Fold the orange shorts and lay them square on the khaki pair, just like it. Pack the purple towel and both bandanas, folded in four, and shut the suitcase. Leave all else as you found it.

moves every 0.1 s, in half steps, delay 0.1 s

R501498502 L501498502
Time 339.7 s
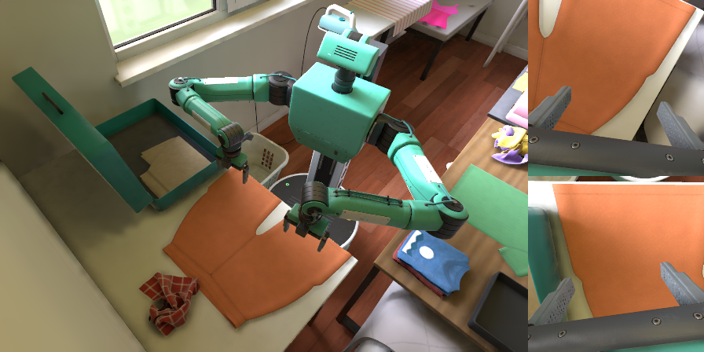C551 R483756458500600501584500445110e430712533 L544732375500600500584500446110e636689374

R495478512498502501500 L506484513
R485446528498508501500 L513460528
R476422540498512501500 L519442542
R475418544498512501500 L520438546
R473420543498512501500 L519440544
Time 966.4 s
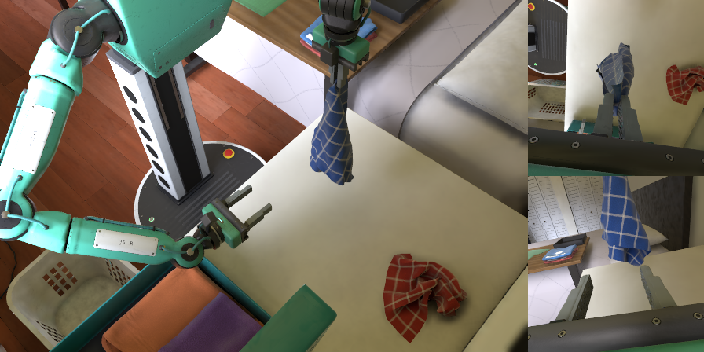C555 R479772425576503565565500424061e354729394 L526714459500600500572500431008e562667545

L497498505500466500500
L495498507500460500500
L496498508500460500500
L496498508500460500500
L495498507499460498500
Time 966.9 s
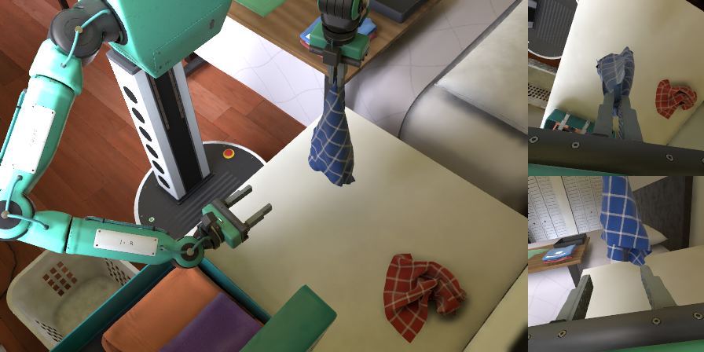C555 R479772425576503565565500424061e354729394 L526714460500600500589500455008e562666545

L495498507499460498500e497488503
L495498507500460500500e497488503
L498498507500460500500e498490504
L497498505500460500500
L497498505500460500500
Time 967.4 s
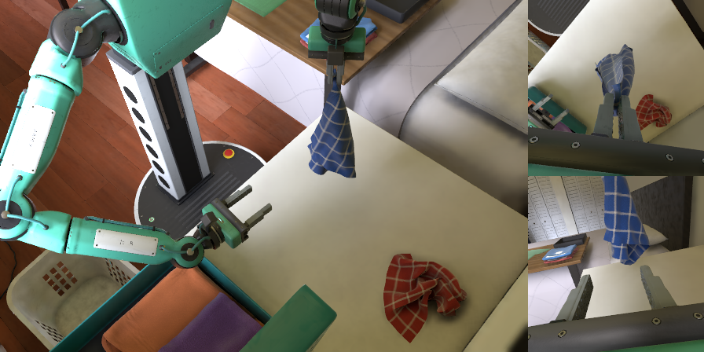C555 R479772425576503565565500424061e354729394 L525714461500600500600500490007e561664546

L495498507500460500500
L496498508500460500500
L496498508498460501500
L495500507497460500500
L495500507499460498500e496486501
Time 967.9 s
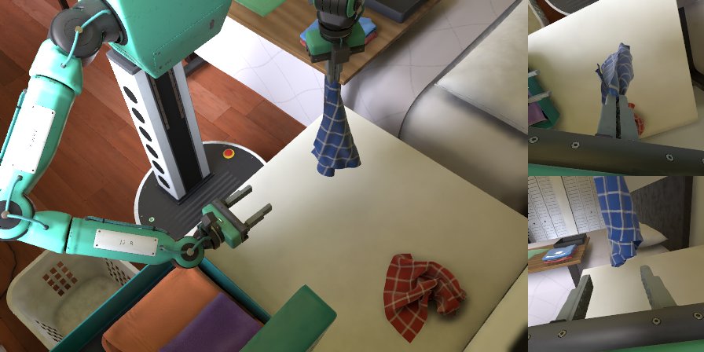C555 R479772425576503565565500424061e354729394 L524714462500600500596500527002e561662547

L497498505500460500500
L497496505500460500500
L498498507500460500500
L496498508500462500500
L498498507500476500500
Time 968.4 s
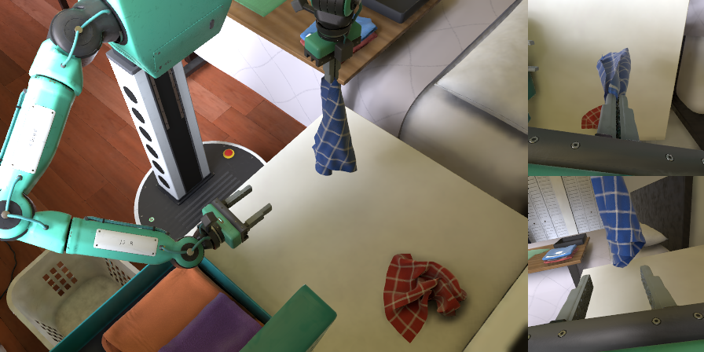C555 R479772425576503565565500424061e354729394 L523714463500600500580500560002e560659548

L498498504
hold
hold
hold
hold
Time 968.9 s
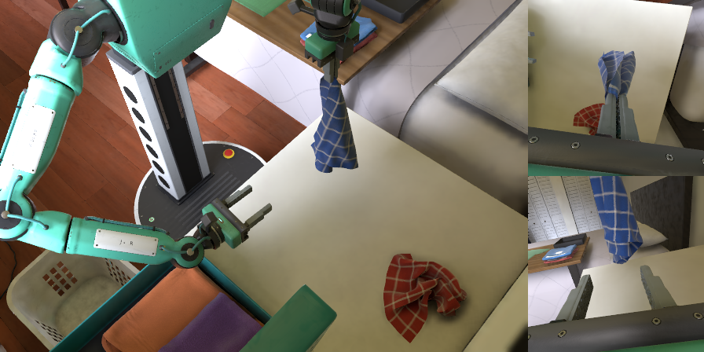C555 R479772425576503565565500424061e354729394 L523714463500600500575500566002e560659548

hold
hold
hold
hold
hold
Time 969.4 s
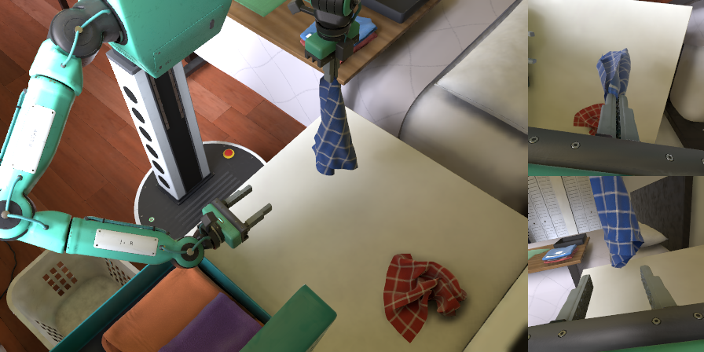C555 R479772425576503565565500424061e354729394 L523714463500600500576500565002e560659548

hold
hold
hold
hold
hold
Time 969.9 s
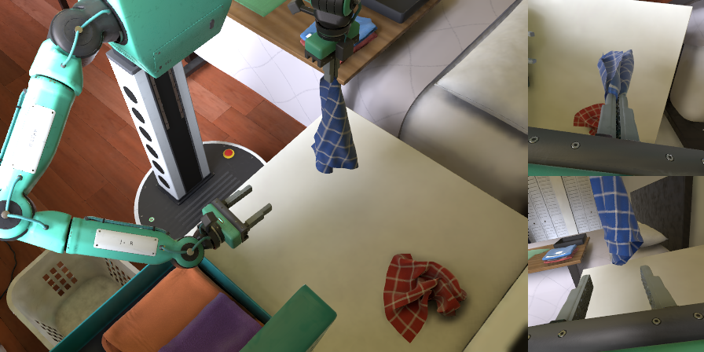C555 R479772425576503565565500424061e354729394 L523714463500600500576500565002e560659548

hold
hold
hold
hold
hold
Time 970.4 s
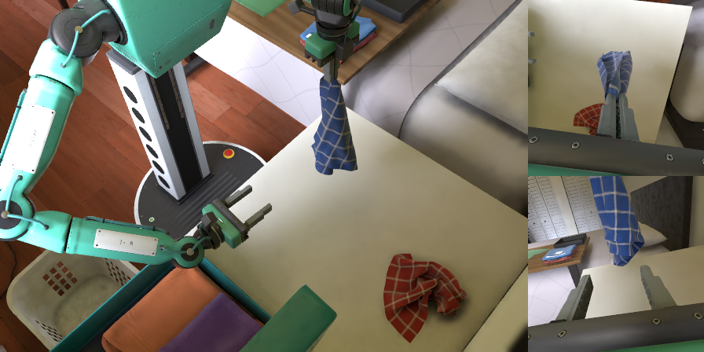C555 R479772425576503565565500424061e354729394 L523714463500600500576500565002e560659548

hold
hold
hold
hold
hold
hold
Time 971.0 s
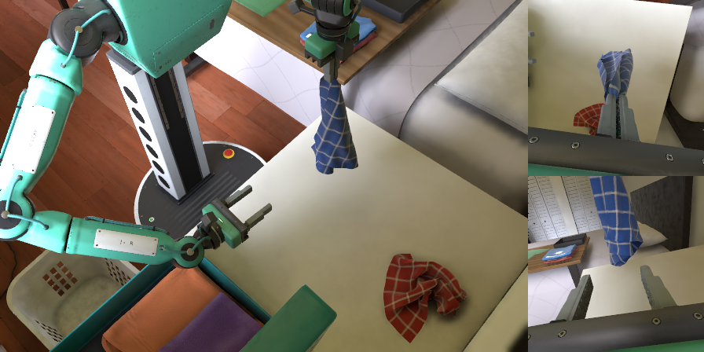C555 R479772425576503565565500424061e354729394 L523714463500600500576500565002e560659548

hold
hold
hold
hold
hold
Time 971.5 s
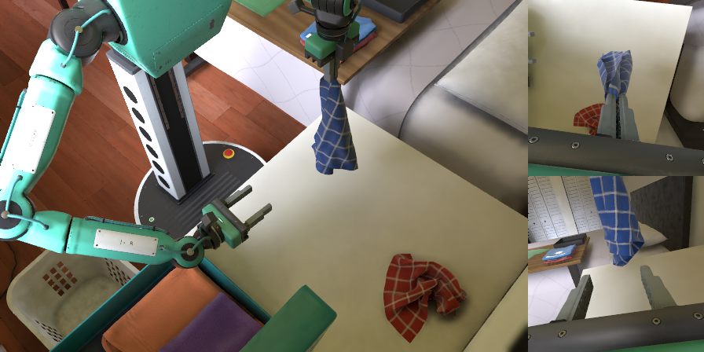C555 R479772425576503565565500424061e354729394 L523714463500600500576500565002e560659548

hold
hold
hold
hold
hold
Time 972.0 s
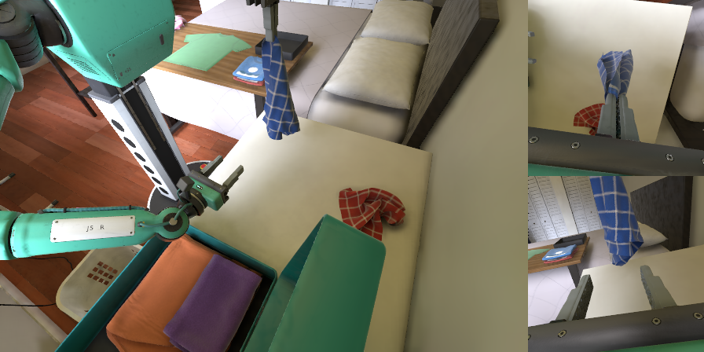C552 R470620355554503584584500446061e359577290 L501562404500600500554500584002e513507496

hold
hold
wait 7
R500494520497512503496
R498490536496522506493
R497488543494528507500
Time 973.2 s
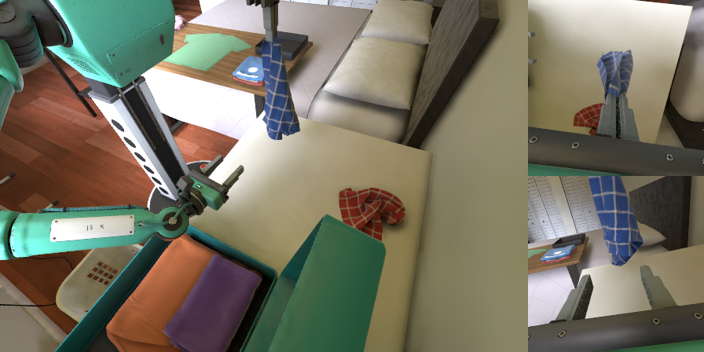C552 R470620356557504582582501443059e358577290 L501562403500600500554500584002e513507496

R497488543492528508497
R496490541492528508500
R498490540494528507496
R496490541494528507500
R496488541492528508497
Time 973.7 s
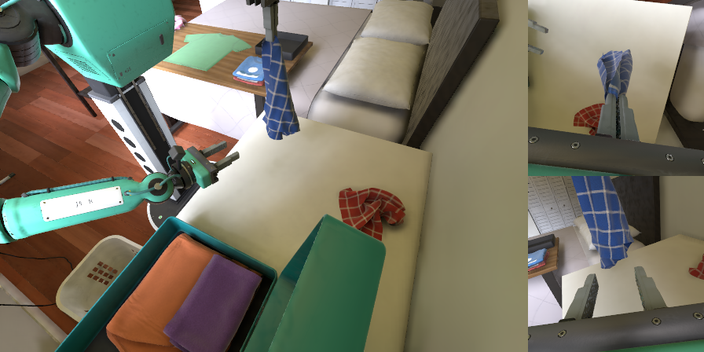C552 R470617366575513565566502424047e350580292 L501562404500600500554500584002e513507496

R496490541492528508500
R498490540493530505500e480582548
R507490541496532506500e489600564
R514492542498532505496e503608577
R521492543498534505500e516608587
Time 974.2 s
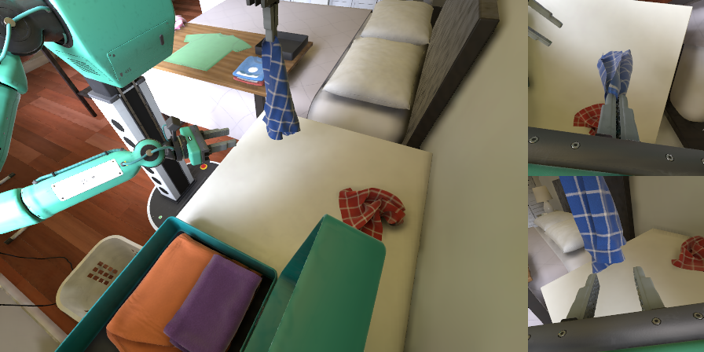C552 R470615377588521543543501410044e344598302 L501562404500600500554500584002e513507496

R521492543498534505500e526604595
R521490543499534507500
R518492542498534505497
R518492542500534504500
R517492543500534504500
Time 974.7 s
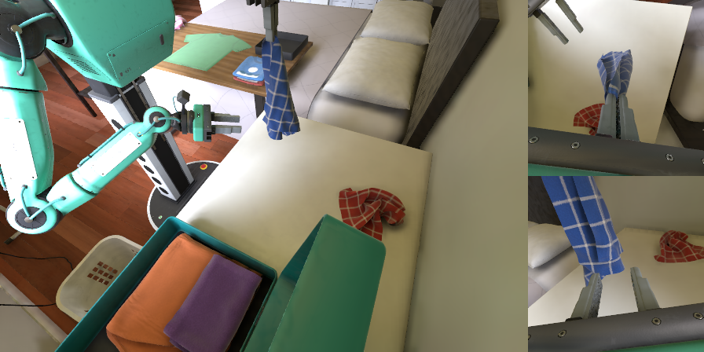C552 R475613388595526514515501401037e351624328 L501562404500600500554500584002e513507496

R517492543499534507500
R515494539499532507500e542548626
R509494525499520503500e525526583
R502498510500508500497
R497500499500502500497
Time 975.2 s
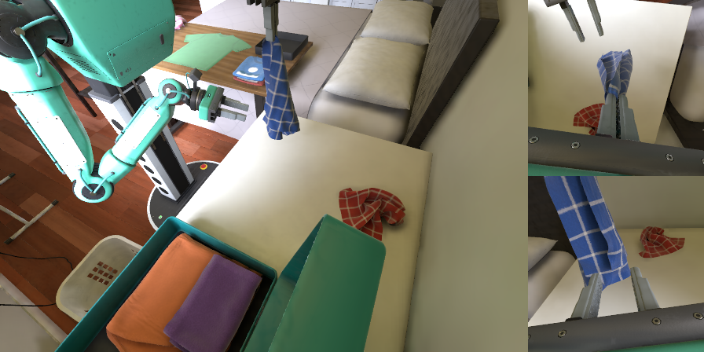C552 R480612397594531489489500401037e360638358 L501562404500600500554500584002e513507496

hold
hold
hold
hold
R498498501
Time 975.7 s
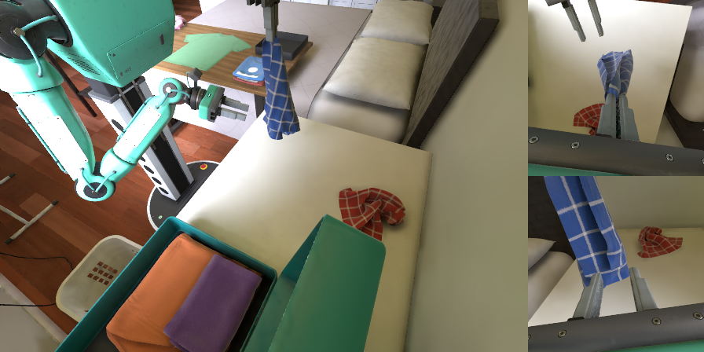C552 R480612397594531487487500401034e360638359 L501562404500600500554500584002e513507496

hold
hold
hold
hold
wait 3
R513504501
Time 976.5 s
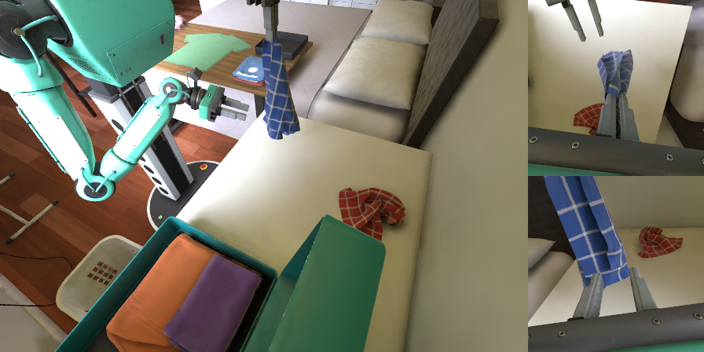C552 R480612397594531487487500401034e360638359 L501562404500600500554500584002e513507496

R529510502
R538512501
R536514502500498500497
R536512502
R536512502
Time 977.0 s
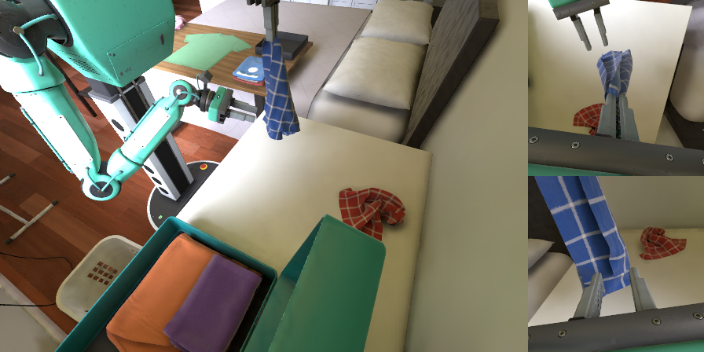C552 R487614398594531488487500401031e366638359 L501562404500600500554500584002e513507496

R536512502
R533512501
R520508500
hold
hold
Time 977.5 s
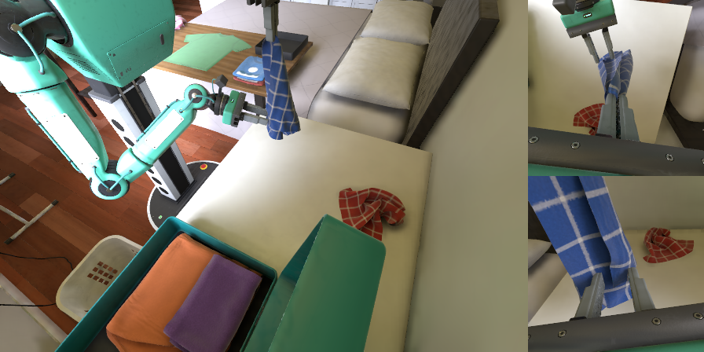C552 R496618398594531488487500401031e372638359 L501562404500600500554500584002e513507496

hold
hold
hold
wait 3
R497498499502500499490
R497498499502500499490
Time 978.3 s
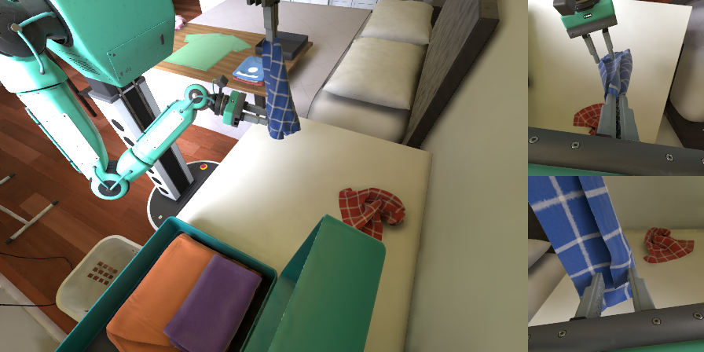C552 R496618398594531488488500401031e372638359 L501562404500600500554500584002e513507496

R497498499500500500496
R498498501
hold
R498498501500500500490
R498498501500500500490
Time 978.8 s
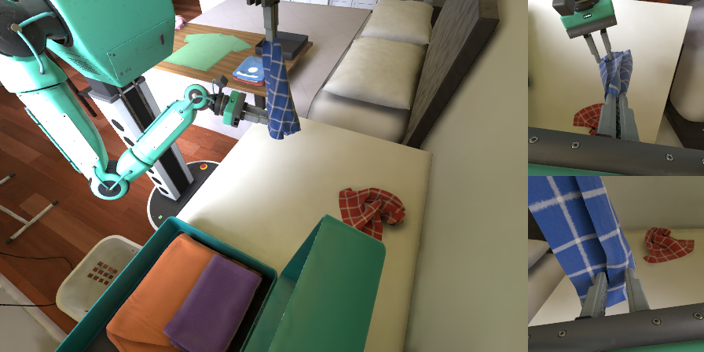C552 R496618398594531488488500401023e372638359 L501562404500600500554500584002e513507496

hold
hold
R497500499499500498494
hold
R496498502500500500505
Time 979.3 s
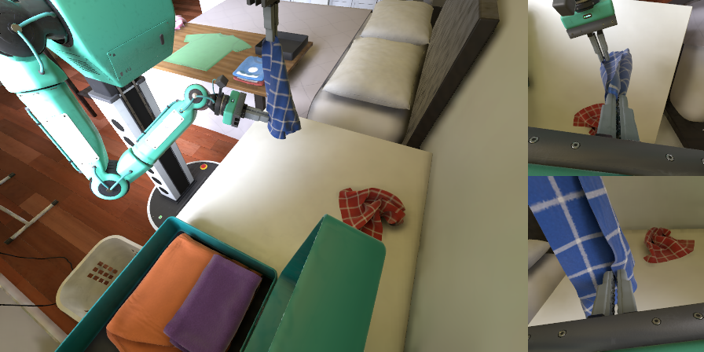C552 R496618398594531488488500401004e372638359 L501562404500600500554500584002e513507496

R498498501
R498498501500500500495
hold
hold
hold
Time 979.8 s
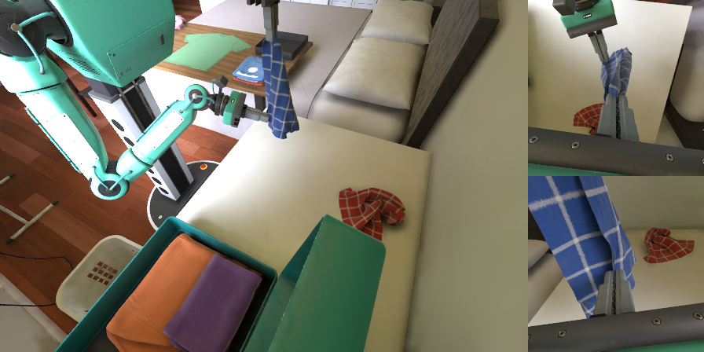C552 R496618398594531488488500401002e372638359 L501562404500600500554500584002e513507496

hold
hold
hold
hold
hold
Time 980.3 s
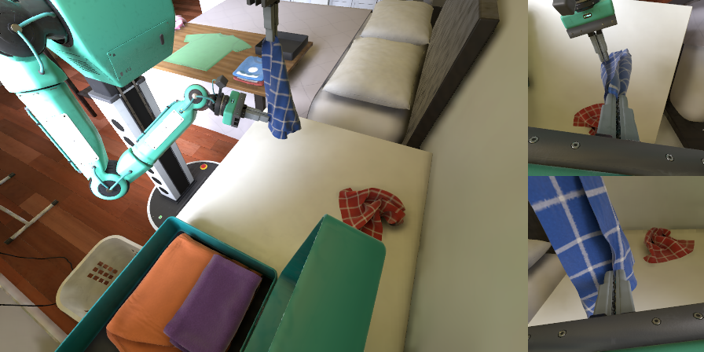C552 R496618398594531488488500401002e372638359 L501562404500600500554500584002e513507496

hold
hold
hold
hold
hold
hold
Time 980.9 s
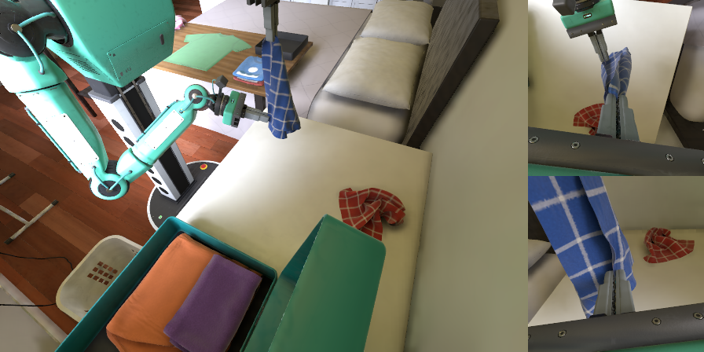C552 R496618398594531488488500401002e372638359 L501562404500600500554500584002e513507496

hold
hold
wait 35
Re508498492
Re524486459
R498498501e540472428
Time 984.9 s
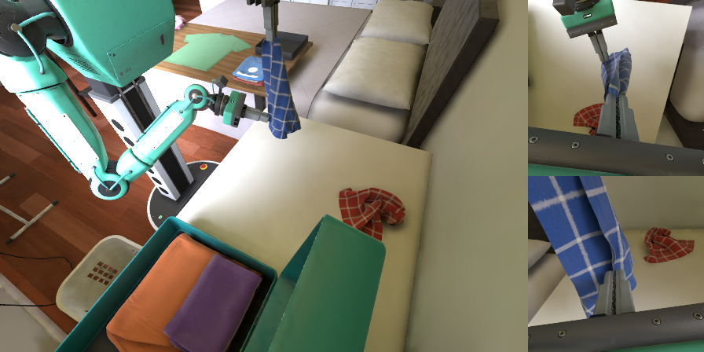C552 R496618398594531488488500401002e372638359 L501562404500600500554500584002e513507496

Re550462415
Re552456418
Re554452424
Re556448429
Re556444434
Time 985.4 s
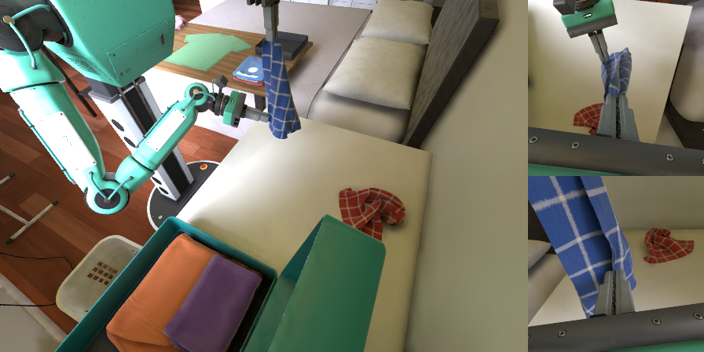C552 R496618398594530488487500401002e384628340 L501562404500600500554500584002e513507496

Re557442440
Re557438447
R496500502e560436452
Re560432456
Re560432463
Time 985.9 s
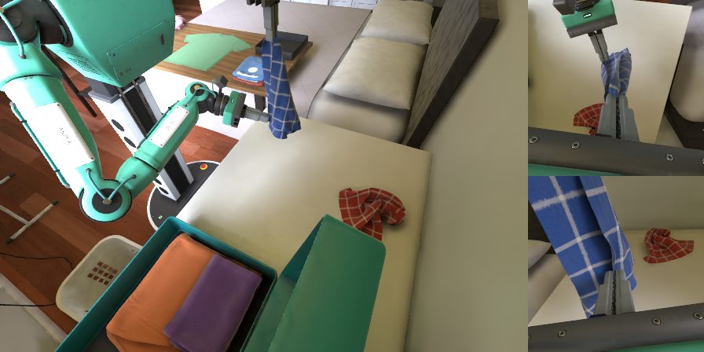C552 R496618398595530488487500401002e398613325 L501562404500600500554500584002e513507496

Re560428467
Re559426474
Re559424481
Re559422485
Re560420491
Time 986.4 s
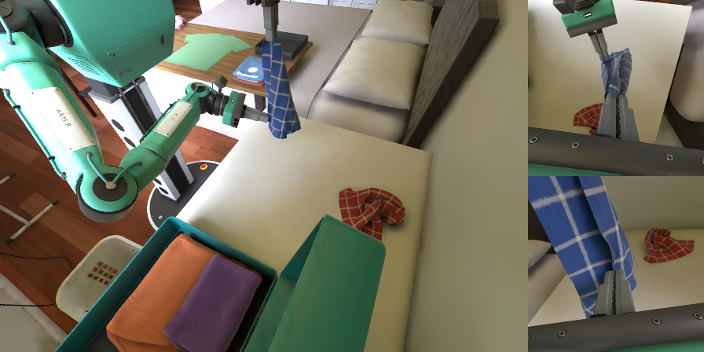C552 R496618398595530488487500401002e414595317 L501562404500600500554500584002e512507496

Re558418499
R498500501e556418504
Re557416510
R497498499e553420516
R494494501500502504500e537442514 L501500497498512501500
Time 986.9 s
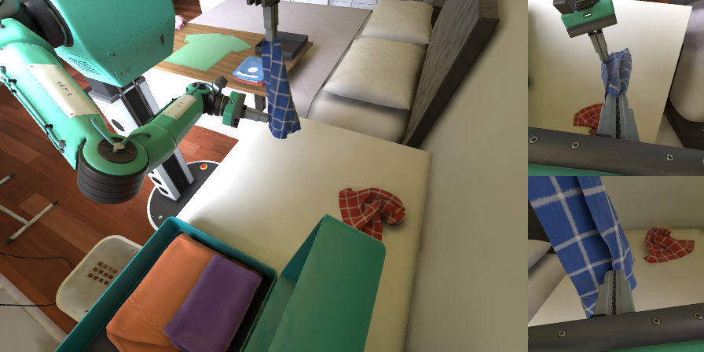C552 R496618398595530488488500401002e429574317 L501562404500600500554500584002e512507496

R489492505502504510500e518468507 L507502495497526499500
R487492506504504514500 L509504492497534499500
R485490506504504514500 L510504489497536499500
R485488506501504513500 L510504489495538498500e504512498
R485490506501504513500 L509504492495536498500
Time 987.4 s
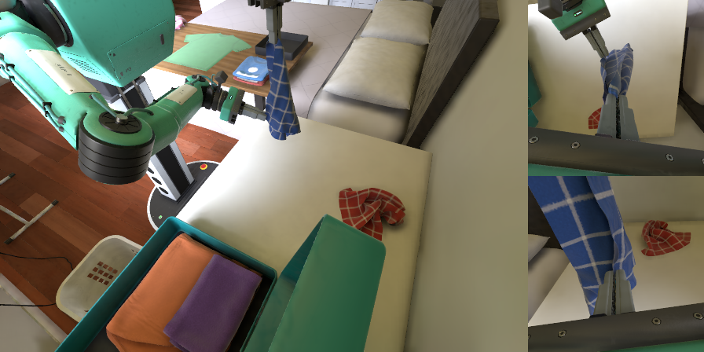C552 R494616399591538486485501401002e434565319 L503563402500600498571501570002e513509495

R485490506504504514500 L510502493496536500500
R485490506504504514500 L511502491497536499500
R486488504503506512500 L510504489497538497500
R485490505501506513500 L509504490495538498500
R485490506501504513500 L509504492496536500500
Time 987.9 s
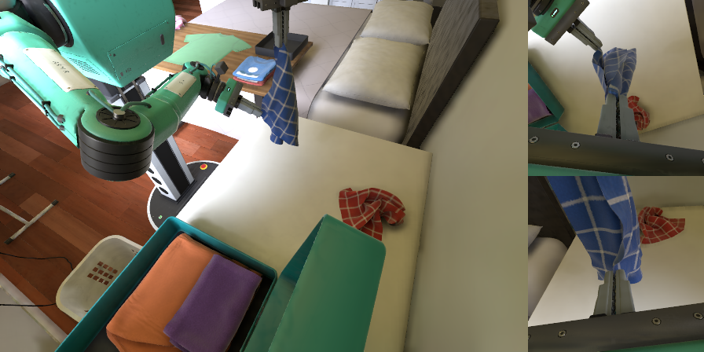C552 R491614400586548484481501402002e435563320 L506565400500600495589502546002e514513495

R485490506503504512500 L509504492497536499500
R487488506503504512500e505484502 L509504492497536499500e502512495
R485490505504504514500e511476504 L509504490496536500500e503510497
R485488506503506512500e511478504 L509504492496536500500
R485490506503506512500 L509504492495538498500
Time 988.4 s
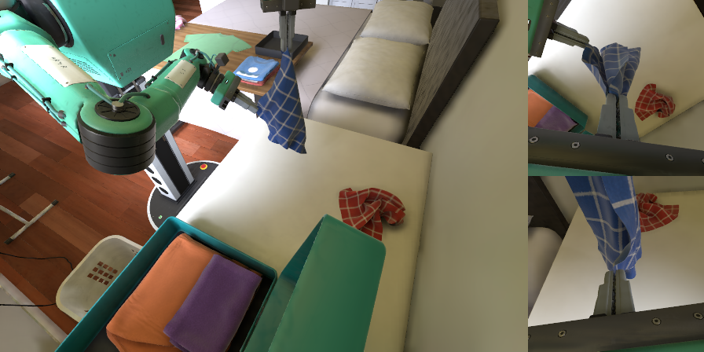C552 R487612401579559482477501403002e437560321 L510566397498600491599503511002e515516495

R485490506501504513500 L509502492497536497500
R485490505502504514500 L509502492497536499500
R485488505504504514500 L509504490497536499500
R485488505503504512500 L509504492496536500500
R485490506503506512500 L509504492495536498500
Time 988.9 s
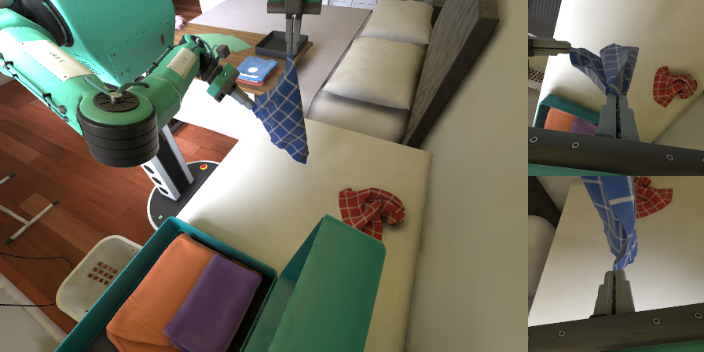C552 R484610403571568481473501404002e439558322 L513567395496599489598502480002e516520493

R485488506503506512500 L509504492495538498500
R487488506502506514500 L508508492495538498500
R489484505502504514500 L508510492492538497500e503516497
R492482506502506514500 L507514490489538496500e503516501
R490482507501506513500 L508514492489538496500
